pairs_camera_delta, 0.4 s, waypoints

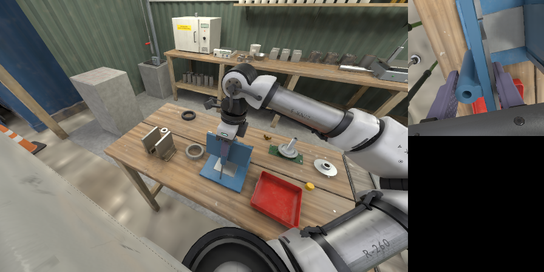R 77 39 462, -1 72 69, 45 -61 65, 40. Base. Camera 562, 0 -72 -70

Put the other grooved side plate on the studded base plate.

position x=+0 y=+4 z=+3 rotation rx=+0.3 ry=+0.1 rz=-0.1 grip=-40
